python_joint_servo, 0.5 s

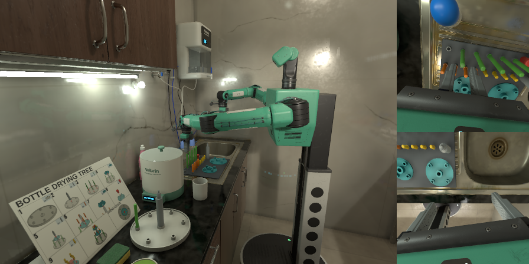R joints 125 77 -121 126 -82 88 -133, 437 -380 290, 0 0 -100, 0 -100 0, 110. L joints 82 -1 -93 60 84 -84 51, 664 -93 150, 0 0 -100, -18 -98 0, 27. Torso joints 758. Base. Camera 356 1268 609, 16 -96 -23, -99 -16 -2
right.servo_j([2.175, 1.336, -2.111, 2.200, -1.436, 1.533, -2.319])
right.gripper.move(0.110)
left.servo_j([1.434, -0.016, -1.617, 1.048, 1.469, -1.459, 0.891])
left.gripper.move(0.027)
torso.move(0.758)
base.move(0.000, 0.000, 0.000)

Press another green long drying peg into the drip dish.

left.servo_j([1.409, -0.021, -1.624, 1.030, 1.452, -1.440, 0.880])
